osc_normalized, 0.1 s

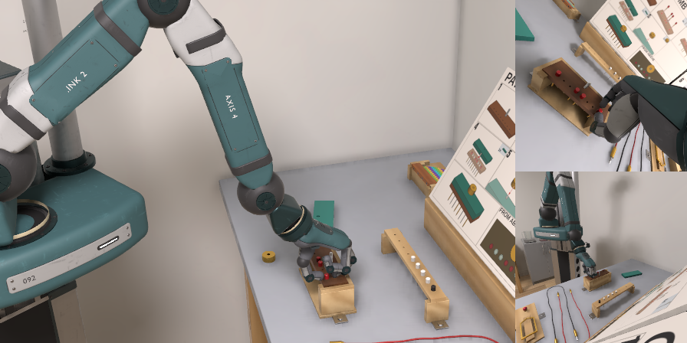R 294 443 59, 0 0 -100, 49 87 0, 5, tips 17 32 106, 18 61 108, 7 44 68. Base. Camera 1064 -379 837, -67 59 -44, 68 73 -6

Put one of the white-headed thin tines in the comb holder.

[0.000, 0.000, 0.018, 0.000, 0.000, 0.000, 0.89, 0.000, 0.000, 0.000, 0.000, 0.000, 0.000, 0.000, -0.001, 0.008, 0.000, 0.000, 0.000]
